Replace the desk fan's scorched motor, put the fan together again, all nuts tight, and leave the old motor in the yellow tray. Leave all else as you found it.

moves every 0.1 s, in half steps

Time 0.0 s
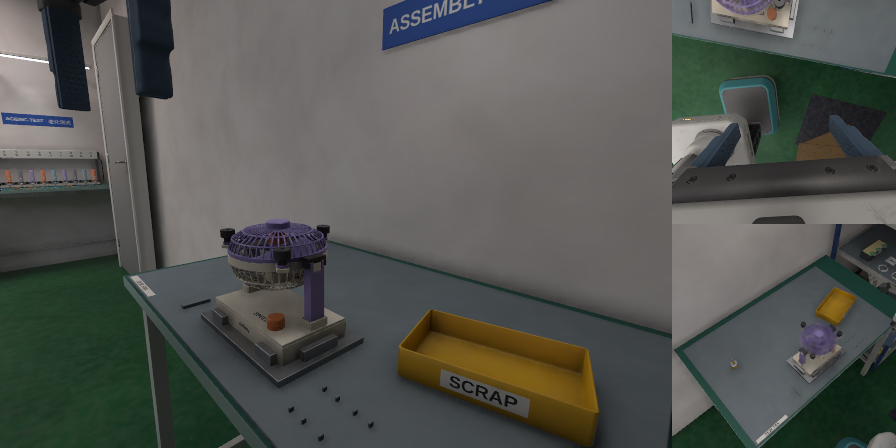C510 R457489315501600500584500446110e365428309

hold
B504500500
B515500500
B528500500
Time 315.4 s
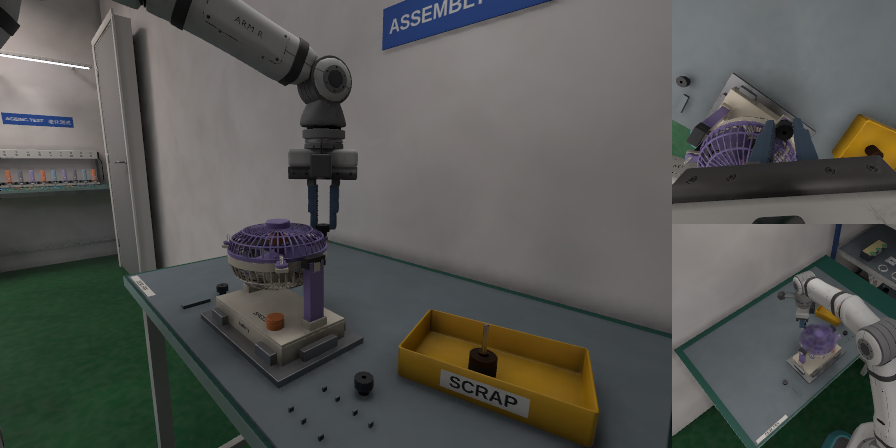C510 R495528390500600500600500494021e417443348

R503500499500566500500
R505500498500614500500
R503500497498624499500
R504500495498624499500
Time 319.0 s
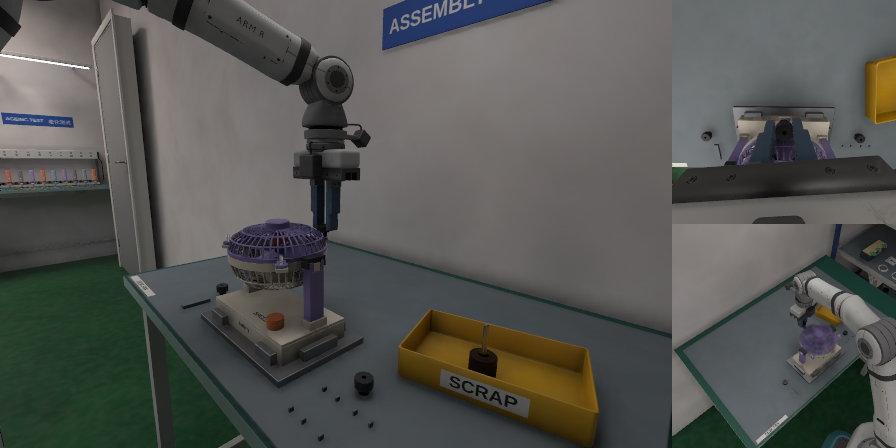C510 R496528389500600500566500425020e418443348

R502500494498624499500
R502500494498624499500
R500500496498608499510
R501500498498526499506
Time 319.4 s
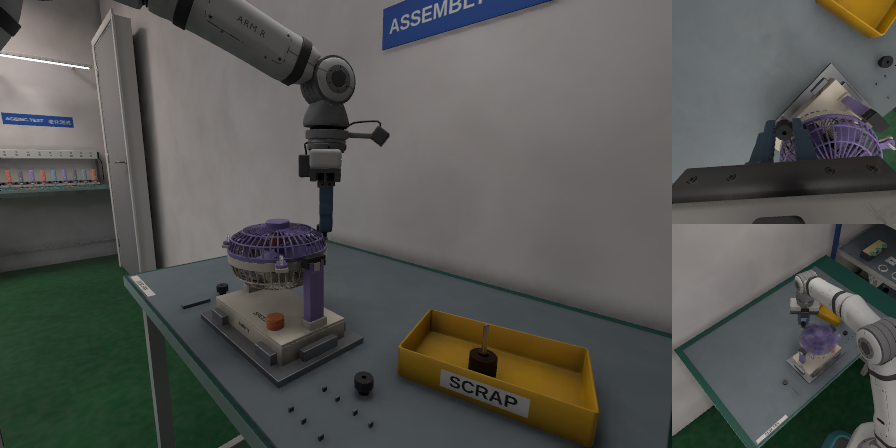C510 R496528389500600500494500400020e418443348

R499498502500434500500
R498498506500386500500
R498500506500376500500
R497500503500376500500
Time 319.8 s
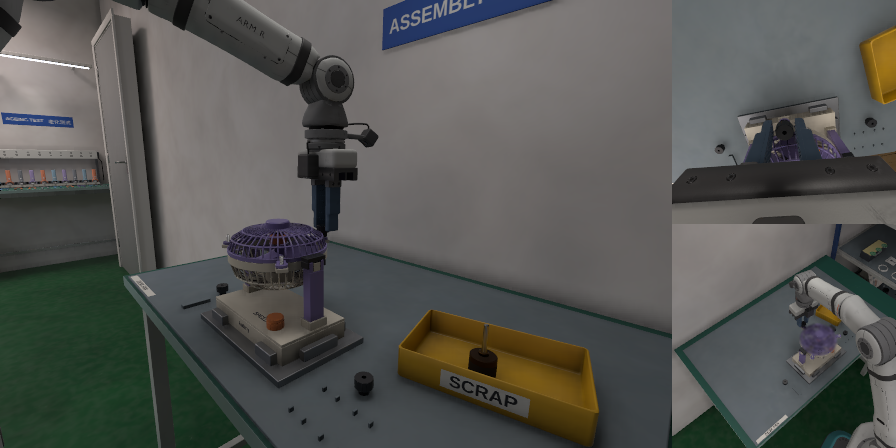C510 R496528390500600500567500426026e418443348

R497500503500376500500
R495498502500376500500
R495500502500392500484
R500500500500474500500
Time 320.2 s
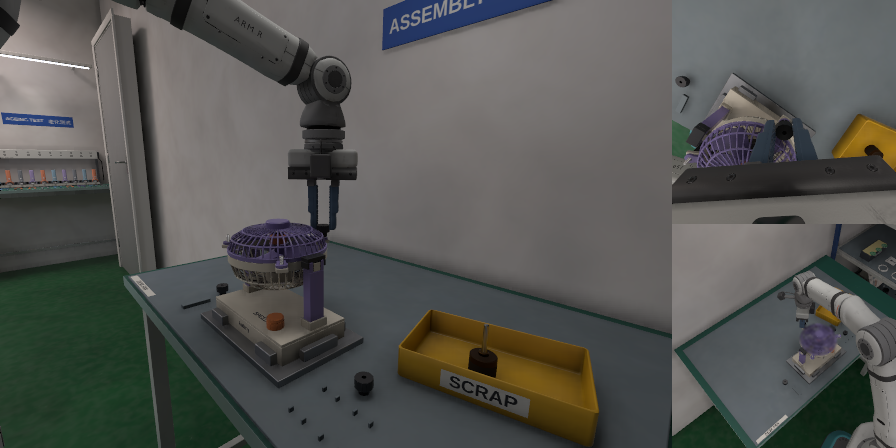C510 R495528390500600500600500494020e417443348

R503500499500566500500
R505500498500614500500
R503500497500624500500
R504500495500624500500
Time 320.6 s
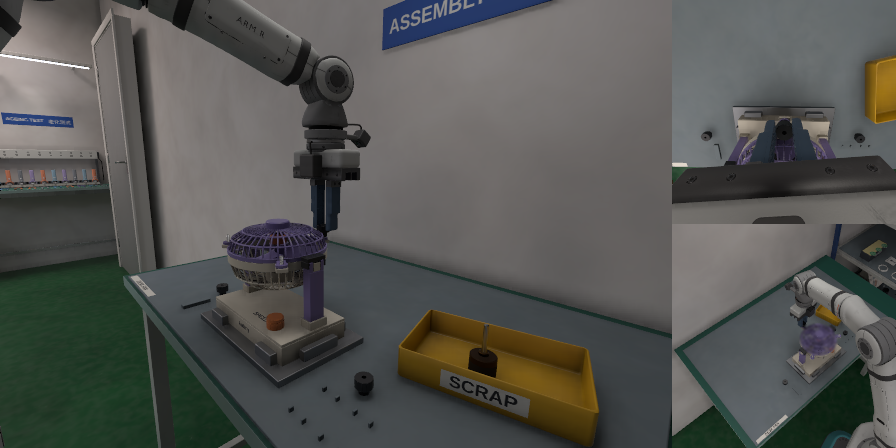C510 R496528389500600500566500425019e418443348

R502500494498624499500
R502500494498624499500
R500500496498608499510
R501500498500526500506
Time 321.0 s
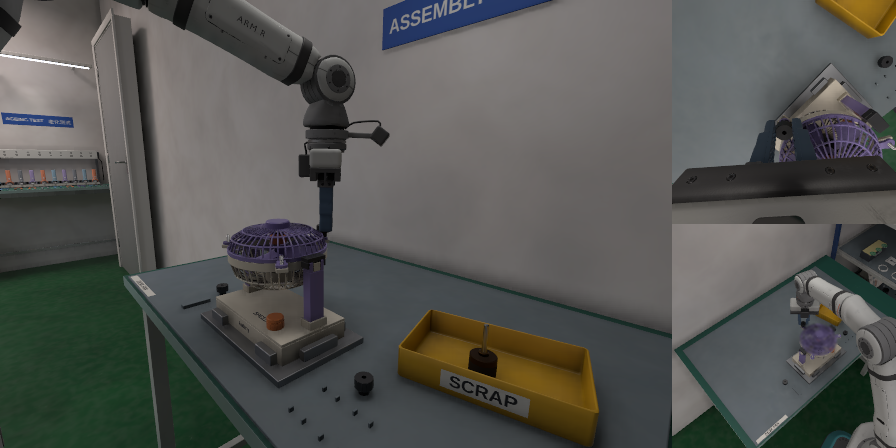C510 R496528389499600500494500400020e418443348

R499500502500434500500
R498500504500386500500
R498500506500376500500
R496500505500376500500
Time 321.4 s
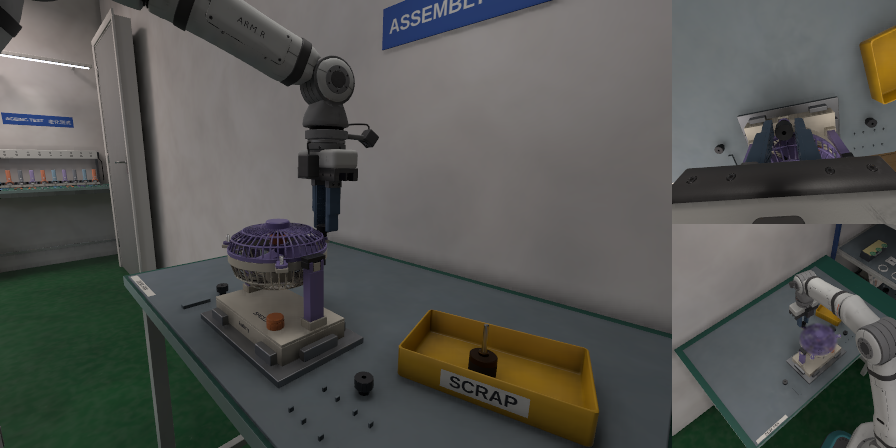C510 R496528389500600500567500426025e418443348

R497500503500376500500
R495498502500376500500
R495498502500392500485
R497498501500474500500
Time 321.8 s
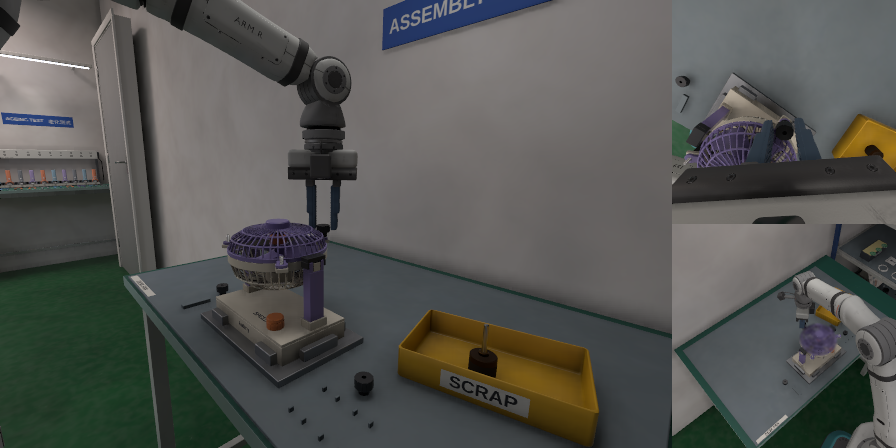C510 R495528390500600500600500495025e417443348

R503500499500566500500
R506500496500614500500
R504500495500624500500
R504500495500626500500
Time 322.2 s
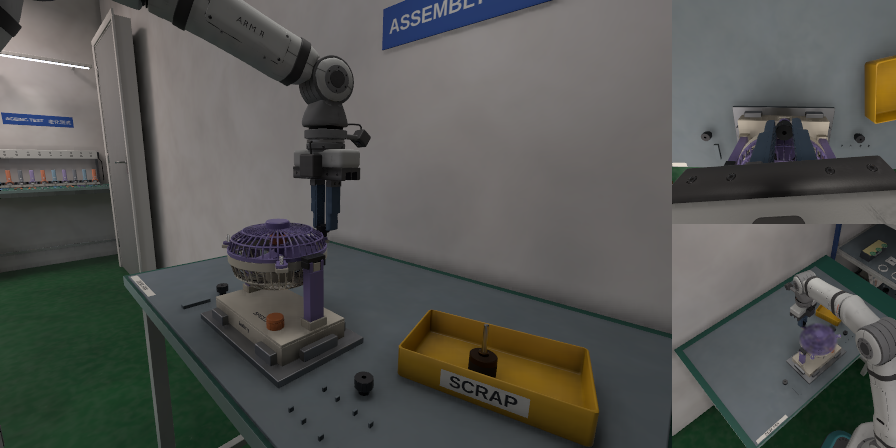C510 R496528389500600500566500425019e418443348

R502500494500624500500
R502500494498624499500
R500500496498616499500
R500500496498576499500
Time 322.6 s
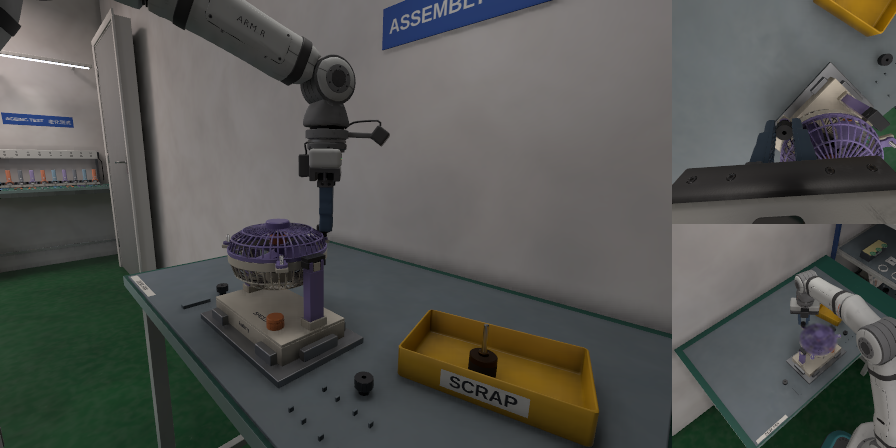C510 R496528388500600500488500401019e418443348

hold
hold
hold
R499500502500450500510
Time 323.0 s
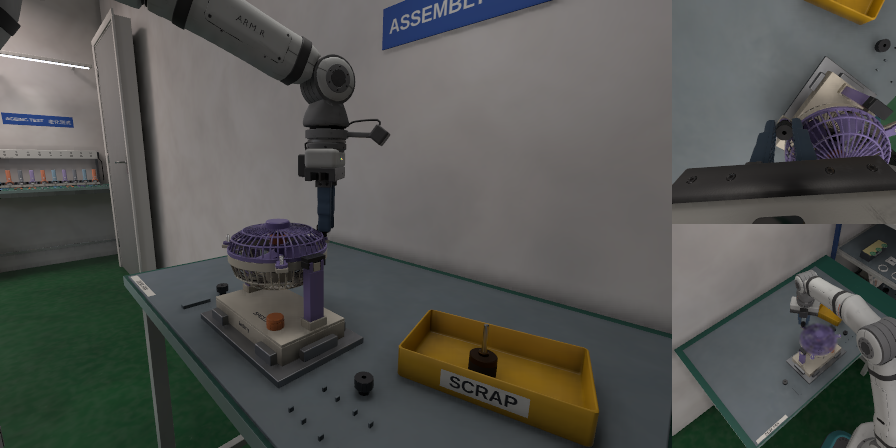C510 R496528388500600500486500401019e418443348

R498500504500400500507
R498500506500378500500
R498500506500376500500
R498500504500376500500
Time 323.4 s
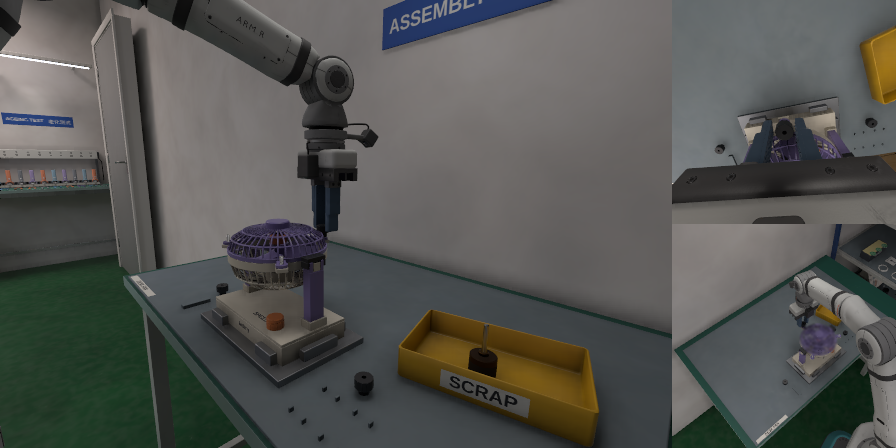C510 R496528389500600500567500426026e418443348

R497500503500376500500
R495500502500376500500
R495498502500392500484
R500498500500474500500
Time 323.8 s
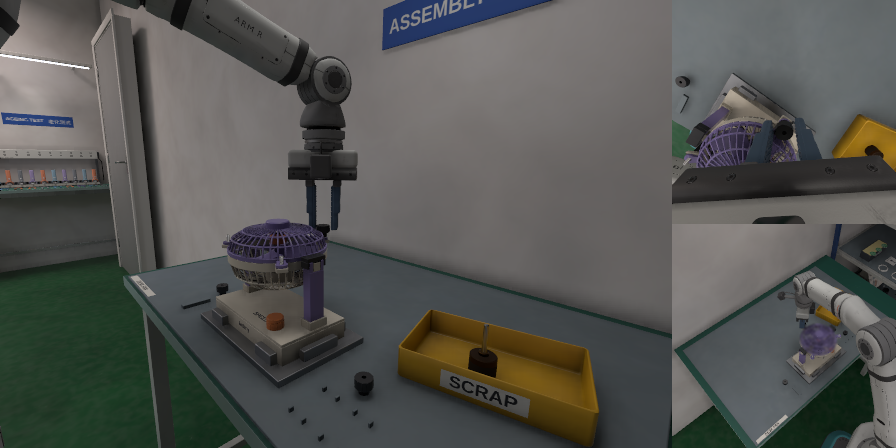C510 R495528390500600500600500494026e417443348

R503500499500566500500
R505500498500614500500
R505500498498624499500
R504500495498624499500
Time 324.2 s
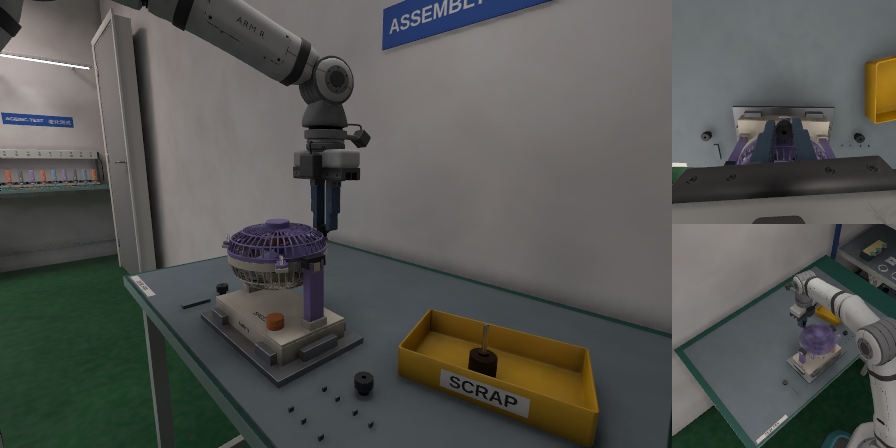C510 R496528389500600500566500425020e418443348

R502500494500624500500
R502500494500626500500
R500500496498608499510
R501500498500524500506
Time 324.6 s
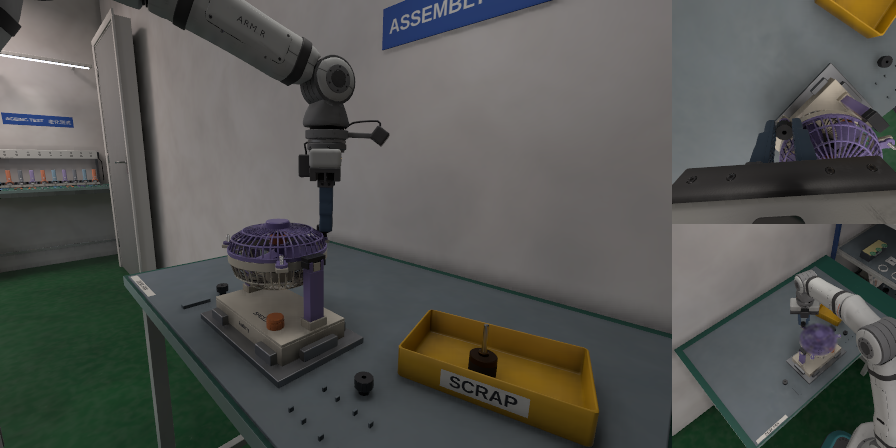C510 R496528389500600500494500400021e418443348

R499500502500434500500
R498500504500386500500
R498500506500376500500
R496500505500376500500
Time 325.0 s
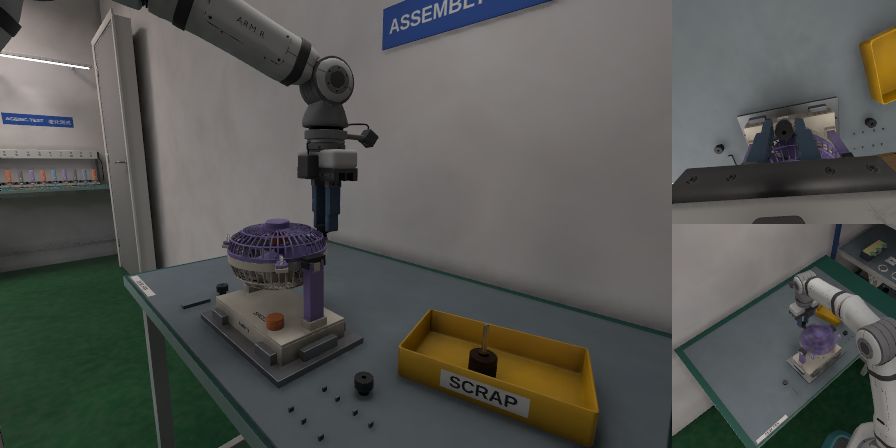C510 R496528389500600500567500426026e418443348

R497500503500376500500
R495498502500376500500
R495498502500392500484
R499500502500474500500
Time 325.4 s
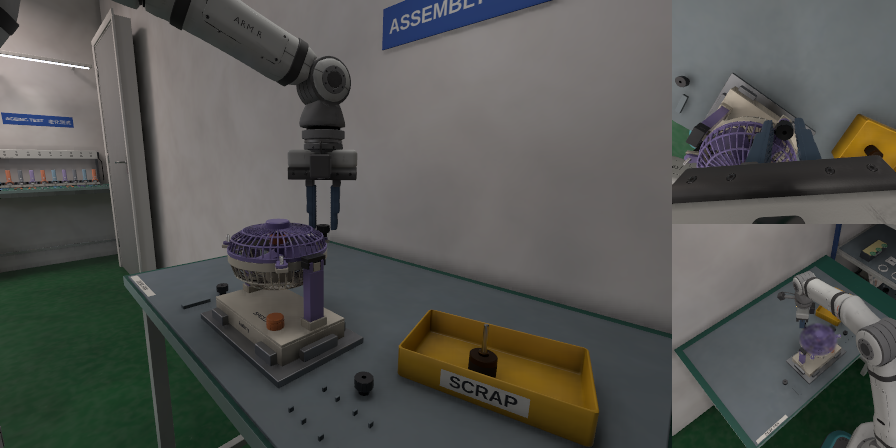C510 R495528390500600500600500495023e417443348

R503500499500566500500
R505500498500614500500
R504500495500624500500
R504500495500626500500
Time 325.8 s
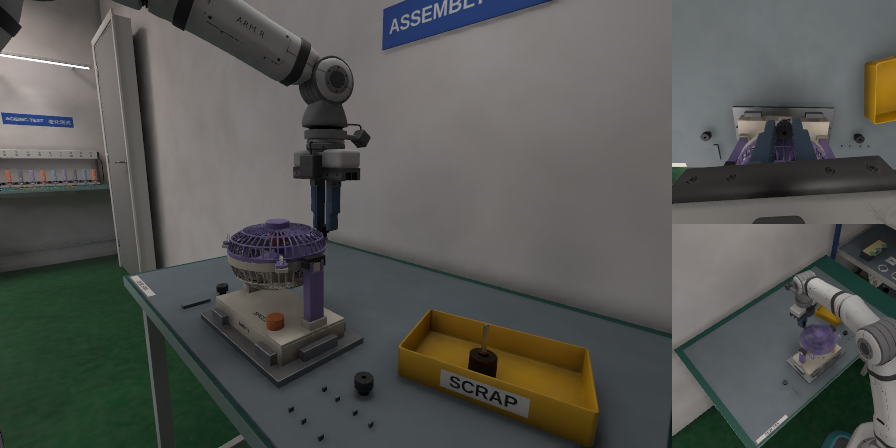C510 R496528390500600500567500425020e418443348

R502500494500626500500
R500500494500624500500
R500500496500608500510
R498500499500524500506
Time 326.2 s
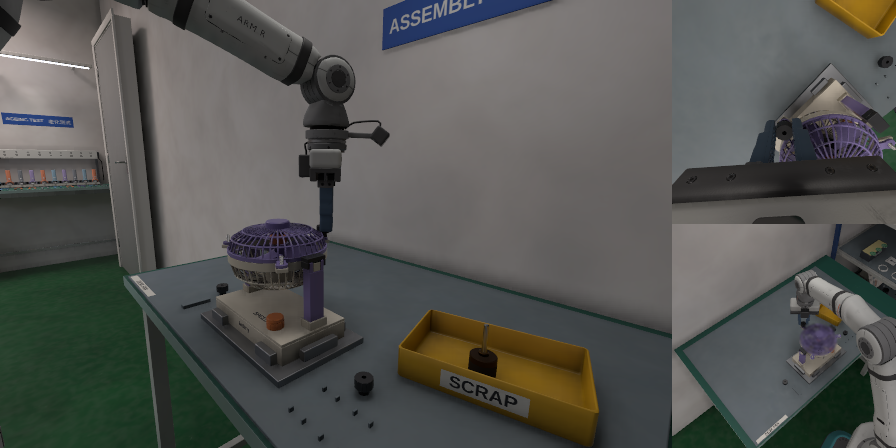C510 R496528389500600500494500400021e418443348

R499500502500434500500
R498500504500386500500
R498500504500376500500
R496500505500376500500
